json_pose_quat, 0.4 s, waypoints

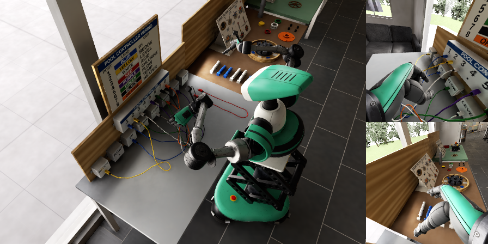R 495 -399 263, 70 0 -71, 0 -100 0, 96, tips 15 -12 123, 21 106 124, 4 106 125, -13 107 122, -28 104 102. L 518 246 217, 71 0 -71, -1 -100 0, 13, tips 15 -27 124, 15 -67 125, 7 -44 74, -10 -40 66, -21 -39 59. Base. Camera -14 975 1353, 32 -52 -79, -85 -53 0
{"right": {"position": [0.495, -0.399, 0.263], "rotation": [0.002, -0.925, -0.001, -0.380], "gripper": 0.096, "thumb": [0.015, -0.012, 0.123], "index": [0.021, 0.106, 0.124], "middle": [0.004, 0.106, 0.125], "ring": [-0.013, 0.107, 0.122], "little": [-0.028, 0.104, 0.102]}, "left": {"position": [0.518, 0.246, 0.217], "rotation": [0.001, 0.924, -0.005, 0.382], "gripper": 0.013, "thumb": [0.015, -0.027, 0.124], "index": [0.015, -0.067, 0.125], "middle": [0.007, -0.044, 0.074], "ring": [-0.010, -0.040, 0.066], "little": [-0.021, -0.039, 0.059]}, "base": [0.000, 0.000, 0.000]}

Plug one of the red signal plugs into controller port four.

{"right": {"rotation": [0.003, -0.925, -0.002, -0.381]}, "left": {"position": [0.516, 0.102, 0.218], "rotation": [-0.005, 0.924, -0.004, 0.382], "thumb": [0.015, -0.028, 0.124], "index": [0.015, -0.066, 0.125], "ring": [-0.010, -0.040, 0.065], "little": [-0.021, -0.040, 0.058]}}
